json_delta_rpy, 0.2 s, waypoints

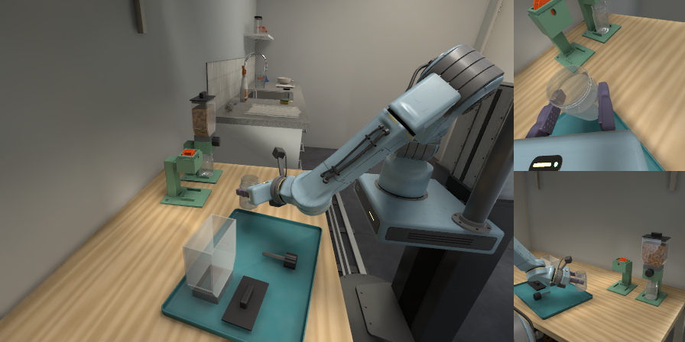R 540 213 946, 68 -65 -33, -70 -72 -3, 53. Camera 483 841 1291, 9 -90 -43, -99 -11 4

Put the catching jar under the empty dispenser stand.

{"arm": {"position": {"x": 39.5, "y": -55.8, "z": -8.1}, "rotation": {"roll": 0.0, "pitch": 0.0, "yaw": 6.9}, "grip": 0.71}}
